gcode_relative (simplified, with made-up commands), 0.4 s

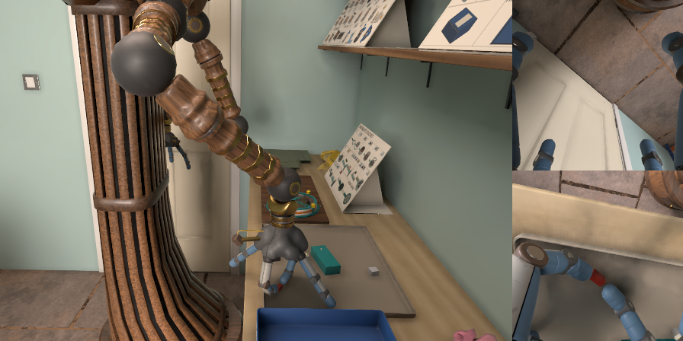R 402 -512 13, 0 0 -100, 56 83 0, 25, tips 0 -22 163, 146 0 157, 0 22 163, -143 0 160. L -117 518 1, 0 0 -100, 0 -100 0, 195, tips 0 110 179, 110 0 179, 0 -110 179, -110 0 179. Base. Camera 337 -1375 611, 0 95 -31, 100 1 2

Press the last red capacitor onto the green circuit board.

T1 G91 G1 X0.0 Y0.0 Z0.0 A0.0 B0.0 C0.0 S12.2
T1 M100 (thumb) 0.0 7.6 0.0
T1 M100 (middle) 0.0 -7.1 0.0
T1 M100 (ring) 0.1 0.0 1.0
